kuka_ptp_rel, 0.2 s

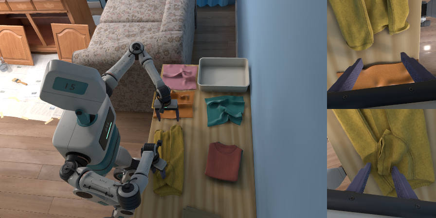R joints 102 21 -116 115 -91 67 28, 369 -67 22, 4 -3 -100, 90 -43 5, 56. L joints 108 65 -122 121 -92 72 -32, 376 290 36, 0 0 -100, -100 -5 0, 102. Torso joints 305. Base. Camera 656 -701 1493, -18 58 -79, 98 14 -11

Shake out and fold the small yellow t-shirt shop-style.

R: PTP_REL {A1 1.67, A2 0.67, A3 1.58, A4 0.46, A5 2.25, A6 1.51, A7 -1.11}
